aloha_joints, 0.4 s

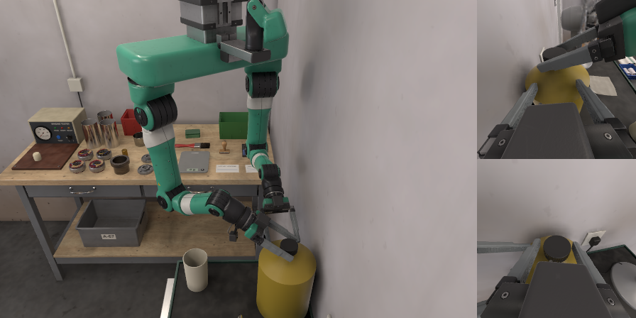R joints -14 -1 122 -157 63 157, 411 -10 262, 70 54 -47, 61 -79 0, 66. L joints -27 -17 125 1 -42 0, 355 14 229, 81 -43 -41, -46 -89 1, 80. Torso joints 552. Base. Camera 870 -532 1002, -68 49 -54, 58 81 1
[-0.477, -0.294, 2.175, 0.010, -0.727, -0.004, 1.00, -0.242, -0.018, 2.124, -2.733, 1.094, 2.743, 0.82, 0.552, 0.000, 0.000, 0.000]

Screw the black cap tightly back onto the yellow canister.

[-0.477, -0.289, 2.163, 0.008, -0.739, -0.006, 1.00, -0.046, 0.117, 1.967, -2.328, 1.340, 2.340, 0.82, 0.552, 0.000, 0.000, 0.000]
